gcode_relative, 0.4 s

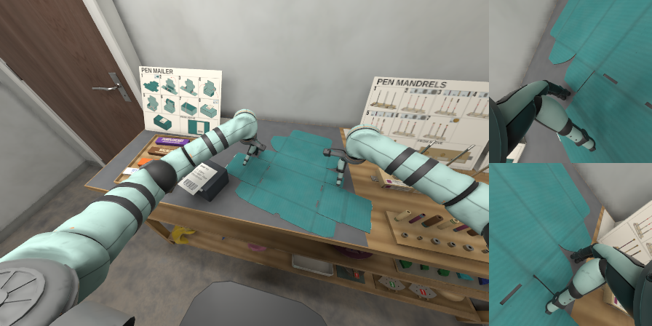R 586 -212 865, -29 -3 -96, 93 -25 -28, 81, tips 13 -10 103, 18 89 104, 3 90 105. L 608 127 864, -23 18 -96, -93 25 27, 81, tips 13 10 103, 18 -89 104, 3 -91 105. Base. Camera 149 20 1353, 65 19 -74, 24 -97 -4

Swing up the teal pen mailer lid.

T1 G91 G1 X-4.2 Y12.7 Z-0.5
T2 G91 G1 X-9.6 Y-5.9 Z0.3 A-0.1 B-0.1 C-0.4 S80.6
T2 M100 (middle) 0.9 0.4 0.4
